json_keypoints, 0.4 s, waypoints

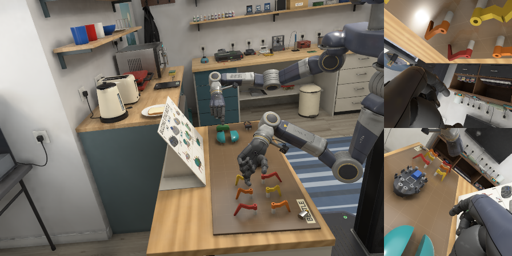R 598 -202 940, 0 25 -97, 0 97 25, 62, tips 15 -6 124, 15 99 125, 6 44 74, -10 40 66, -22 39 59. L 525 323 971, 7 100 1, -72 4 69, 31, tips 15 -15 124, 15 -78 125, 6 -44 74, -10 -40 66, -21 -39 60. Base. Camera 643 1006 1480, 8 -90 -42, -99 -4 -12
{"right": {"points": [597.7, -232.5, 1056.5, 597.8, -241.9, 930.1, 597.6, -162.6, 950.7], "thumb": [15.1, -5.6, 124.4], "index": [15.0, 98.8, 125.2], "middle": [5.9, 43.9, 74.1], "ring": [-9.9, 40.1, 66.1], "little": [-21.7, 39.0, 59.4]}, "left": {"points": [516.8, 203.3, 969.7, 506.5, 324.1, 988.9, 543.4, 322.0, 953.5], "thumb": [15.0, -14.8, 124.5], "index": [15.3, -78.3, 125.4], "middle": [6.1, -43.6, 74.1], "ring": [-9.8, -40.4, 66.3], "little": [-21.0, -39.3, 59.6]}, "base": [0.0, 0.0, 0.000]}

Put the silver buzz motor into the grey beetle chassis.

{"right": {"points": [597.7, -232.5, 1056.9, 597.8, -242.0, 930.4, 597.6, -162.4, 951.2], "thumb": [15.3, -5.7, 124.0], "index": [15.1, 98.9, 125.2], "middle": [5.9, 43.9, 74.2], "ring": [-9.9, 40.2, 66.0], "little": [-21.2, 39.0, 58.6]}, "left": {"points": [519.0, 178.4, 965.5, 532.7, 296.6, 935.5, 560.9, 273.3, 900.0], "thumb": [15.0, -14.6, 124.5], "middle": [6.2, -43.4, 73.7], "ring": [-9.8, -39.7, 65.6], "little": [-21.6, -39.3, 59.9]}}
